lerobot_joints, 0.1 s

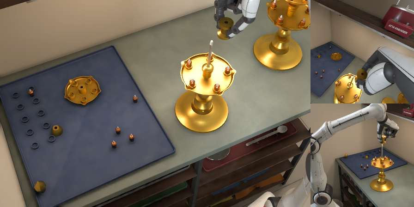R joints 36 -10 80 2 102 -57, 484 -113 389, 4 30 -95, 100 -2 3, 6, tips 21 48 176, 22 86 178, 10 64 89, -14 61 80, -31 60 73. Torso joints 283. Base. Camera -40 506 1182, 46 -34 -82, -60 -80 -1
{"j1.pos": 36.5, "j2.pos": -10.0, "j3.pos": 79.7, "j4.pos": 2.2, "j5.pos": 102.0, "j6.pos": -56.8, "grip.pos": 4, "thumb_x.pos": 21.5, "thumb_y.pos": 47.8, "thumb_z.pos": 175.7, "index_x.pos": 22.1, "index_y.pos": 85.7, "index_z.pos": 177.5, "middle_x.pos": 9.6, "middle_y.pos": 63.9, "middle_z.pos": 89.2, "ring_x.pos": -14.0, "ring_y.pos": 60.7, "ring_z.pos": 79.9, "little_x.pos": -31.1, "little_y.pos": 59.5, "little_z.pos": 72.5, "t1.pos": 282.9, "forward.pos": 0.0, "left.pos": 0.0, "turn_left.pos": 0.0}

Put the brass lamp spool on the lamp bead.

{"j1.pos": 40.9, "j2.pos": -4.9, "j3.pos": 74.9, "j4.pos": 2.1, "j5.pos": 108.7, "j6.pos": -67.0, "grip.pos": 0, "thumb_x.pos": 22.3, "thumb_y.pos": 61.4, "thumb_z.pos": 171.6, "index_x.pos": 24.1, "index_y.pos": 71.6, "index_z.pos": 173.2, "middle_x.pos": 9.5, "middle_y.pos": 63.3, "middle_z.pos": 89.7, "ring_x.pos": -14.2, "ring_y.pos": 61.0, "ring_z.pos": 79.7, "little_x.pos": -30.5, "little_y.pos": 59.5, "little_z.pos": 72.5, "t1.pos": 282.8, "forward.pos": -0.1, "left.pos": 0.1, "turn_left.pos": 0.0}
